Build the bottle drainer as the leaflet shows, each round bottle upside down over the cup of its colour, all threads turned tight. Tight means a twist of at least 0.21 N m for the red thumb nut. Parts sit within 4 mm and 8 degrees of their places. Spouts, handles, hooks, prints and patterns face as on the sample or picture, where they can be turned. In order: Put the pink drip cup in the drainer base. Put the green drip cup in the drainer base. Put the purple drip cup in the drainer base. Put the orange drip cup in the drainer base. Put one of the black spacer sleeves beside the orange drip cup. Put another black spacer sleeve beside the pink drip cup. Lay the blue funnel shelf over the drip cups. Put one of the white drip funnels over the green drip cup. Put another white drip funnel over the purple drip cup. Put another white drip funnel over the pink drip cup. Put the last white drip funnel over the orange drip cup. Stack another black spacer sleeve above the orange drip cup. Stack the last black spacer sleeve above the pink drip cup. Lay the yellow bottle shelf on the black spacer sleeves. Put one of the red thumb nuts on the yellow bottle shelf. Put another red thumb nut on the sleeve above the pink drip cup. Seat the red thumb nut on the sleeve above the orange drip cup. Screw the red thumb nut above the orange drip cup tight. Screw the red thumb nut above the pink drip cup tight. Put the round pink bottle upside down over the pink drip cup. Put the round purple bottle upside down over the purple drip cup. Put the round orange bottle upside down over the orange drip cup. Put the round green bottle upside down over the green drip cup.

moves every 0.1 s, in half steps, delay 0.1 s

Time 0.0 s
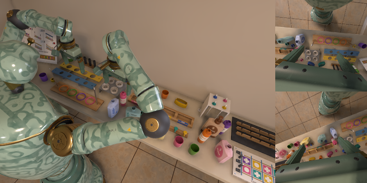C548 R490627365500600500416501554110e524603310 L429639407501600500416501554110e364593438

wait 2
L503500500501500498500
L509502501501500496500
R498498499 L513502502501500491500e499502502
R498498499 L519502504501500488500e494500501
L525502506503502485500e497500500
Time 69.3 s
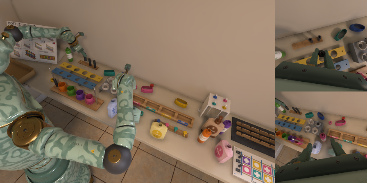C548 R494656398493577564599500510061e497629291 L414683498534591525561499421019e325629466

L543460388497462505500
L542460390497464505500
L542460390496464502500
L543460388500464500500
L543460388502464501500
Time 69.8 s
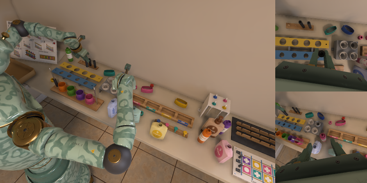C548 R494656398493577564599500510061e497629291 L426673468520592533585500447019e341618463

L542460390503462500500
L542460390503464500500
L542460390503464500500
L543460388504464498500
L542464390504464498500
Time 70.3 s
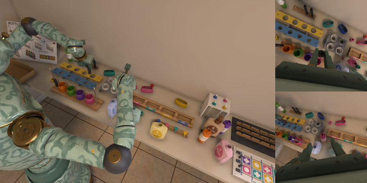C548 R494656398494577564599500510061e497629291 L437662438507591541598501480019e367607450

L539470393504466498500
L533492408504470498500
L525516430501478498500
L513528460501488498500
L505528486
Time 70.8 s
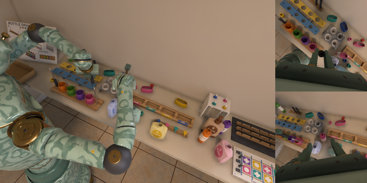C548 R494656397493577564599500510061e497629291 L447660414496589545600501507019e387604429

L500518497
L498506499500500500500
hold
hold
hold
hold
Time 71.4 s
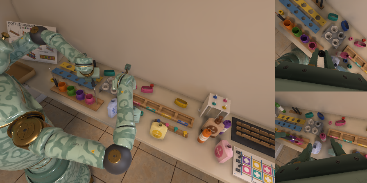C548 R494656398493577564599500510061e497629291 L447663413496589545600500508019e389606427

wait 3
L498508503
L497518505499500502500
L498520503
L500516500
L498508499
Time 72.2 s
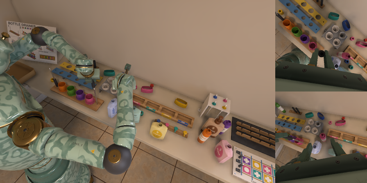C548 R494656398493577564599500510061e497629291 L447666414495589545600501508019e390608428

L498502499
hold
hold
L496506499500500497500
L491512499500500493500
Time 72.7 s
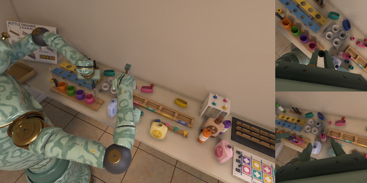C548 R494656398493577564599500510061e497629291 L447668414496589545600501508019e390609429

L493516500
L496516499
L496516499
L496512499
L496508499
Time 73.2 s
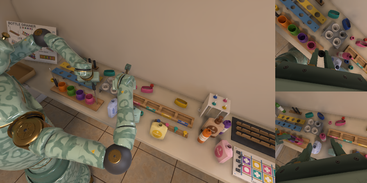C548 R494657398493577564599500510061e497629291 L447672414499589545600497508019e389611431

L496502499500498503500
hold
hold
L498514499499500504500
L500532500500500507500
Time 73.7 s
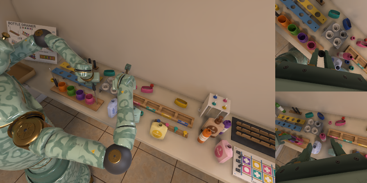C548 R494656398493577564599500510061e497629291 L447673414498589545600497509019e390612431

L500556500500500507500
L500580500
L498592499
L498594499
L498592499
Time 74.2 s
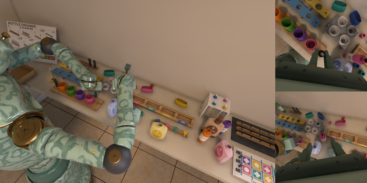C548 R494656398493577564599500510061e497629291 L447692414495589545600501509019e393623430

L498586499
L498564499
L498540499
L497518500
hold
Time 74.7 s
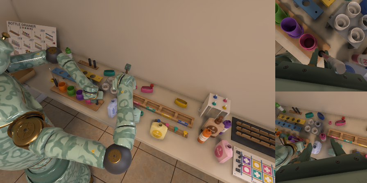C548 R494656398493577564599500510061e497629291 L447710414495589545600501509019e395636429

hold
L498498499500500500513
hold
hold
hold
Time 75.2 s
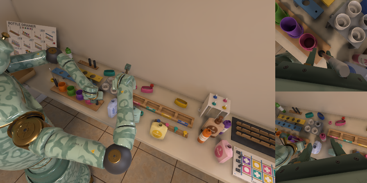C548 R494656398493577564599500510061e497629291 L447710414495589545600501509032e395636430

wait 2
L500486500
L500468500
L500438500
L498412499
L498392499
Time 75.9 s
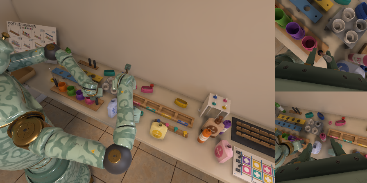C548 R494656398493577564599500510061e497629291 L447700414495589545600501508032e395631430

L497382500
L495382507499502502500
L490394510498508503500
L479426519494520508500
L468462534494530513540
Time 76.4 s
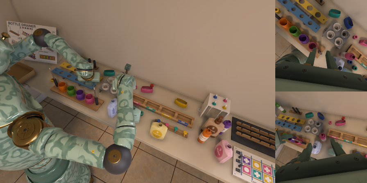C548 R494656398493577564599500510061e497629291 L445671415496590544600502503032e389611431

L458500546491540516540
L451526551487548518522
L447538553486550520500
L446544555488550521500
L446544555487550518500
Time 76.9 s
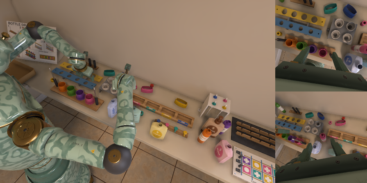C548 R494656398493577564599500510061e497629291 L433674428498594535591516461074e375609445

L447544553487552518500
L447544553487552515500
L446544555488554514500
L446544555488554514500
L445542554486554512500
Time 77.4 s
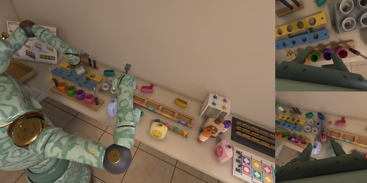C548 R494656398493577564599500510061e497629291 L418687443499597523557520421074e357615458

L446542552487554511500
L447542553489554509500
L447542553488554506500
L447542553489554505500
L446542555489556505500
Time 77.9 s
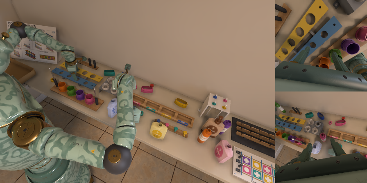C548 R494656398493577564599500510061e497629291 L404699457500599511509511401074e338621464

L447542553488554504500
L452538550489550502500
L458532541490544503500
L469522530493532503500
L483514517497520500500
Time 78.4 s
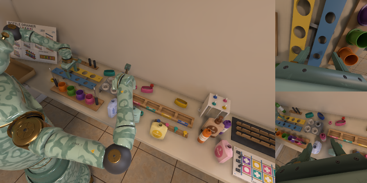C548 R494656398493577564599500510061e497629291 L391709470500600500464500407074e325627466

L491506509
hold
hold
hold
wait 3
L501508498
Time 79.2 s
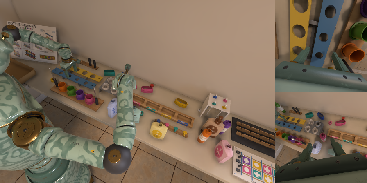C548 R494656398493577564599500510061e497629291 L390710472500600499458500409074e323628466

L502520497499502502500
L501536498
L501546498
L500540500
L498526499
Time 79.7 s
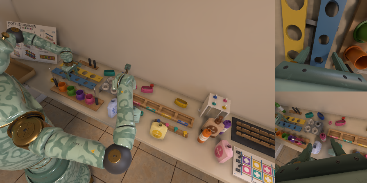C548 R494656398493577564599500510061e497629291 L390719472499600499458499409074e326632466

L498512499
hold
hold
L500500500500500500475
hold
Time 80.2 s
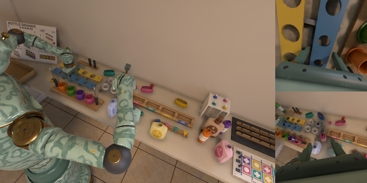C548 R494656398493577564599500510061e497629291 L390721472500600499458499409074e326634466

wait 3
L498498499500500500491
hold
hold
L500484500
L502464497
L511436488
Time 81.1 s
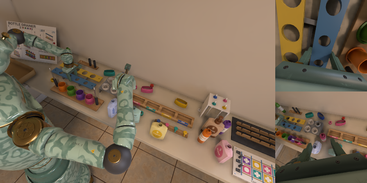C548 R494656398493577564599500510061e497629291 L390720472499600499458499409057e326634466

L522412476
L540404457
L555406441
L563406432
L563408432
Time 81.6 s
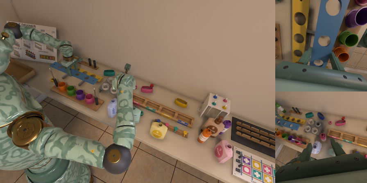C548 R494656398494577564599500510061e497629291 L398698463499600499458499409057e330622465

L557416437
L550428447
L537448462
L523466475
L509484487
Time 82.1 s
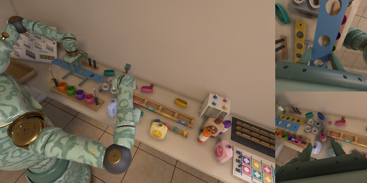C548 R494656398493577564599500510061e497629291 L413678448499600500458499409057e343612461

hold
hold
hold
L500498500
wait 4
L494498491
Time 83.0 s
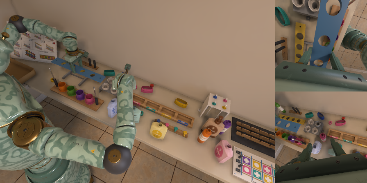C548 R494656398493577564599500510061e497629291 L414676447499600499457499410057e344611460

L488498479
L479498461
L473500444
L471500440500500500500
L474502450
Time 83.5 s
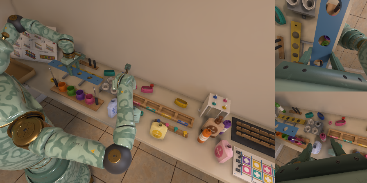C548 R494656398493577564599500510061e497629291 L410676439499600500458500409057e343610461

L483510468500500500500
L492516484
L497516493
L500514497
hold
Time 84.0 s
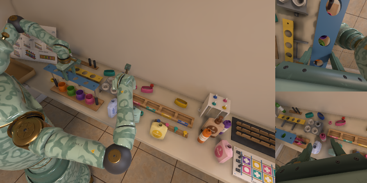C548 R494656398493577564599500510061e497629291 L406680431499600500458500409057e342611461

hold
hold
L502508501495500504500
L502518501489500505500e506510502
L502516501
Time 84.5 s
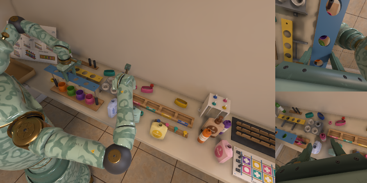C548 R494656398494577564599500510061e497629291 L407681431498600499458498409057e343613461

L500510503497500500500
L498506503
L497504505503500500500
L499506502508500496500
L500506500511500495500
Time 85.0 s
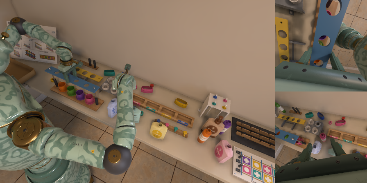C548 R494656398493577564599500510061e497629291 L406684432497600495458494410057e343614462

L500504500508500496500
hold
hold
L498508499
L498522499
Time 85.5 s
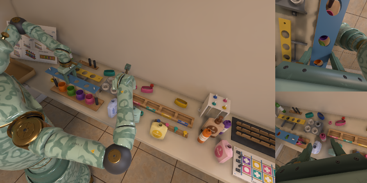C548 R494656398493577564599500510061e497629291 L406686432499600500458500409057e344614462

L498544499
L500560500
L500566500
L498560499
L498544499
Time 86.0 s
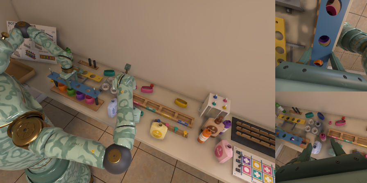C548 R494656398493577564599500510061e497629291 L406699432499600500458500409058e346621463

L498528499
L500512500
hold
hold
hold
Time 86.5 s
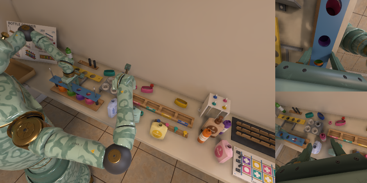C548 R494656398493577564599500510061e497629291 L407706432500600500458500409057e347625463

L498500499500500500513
hold
hold
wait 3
R495506511498498499506 L500484500
R489518526 L497464505
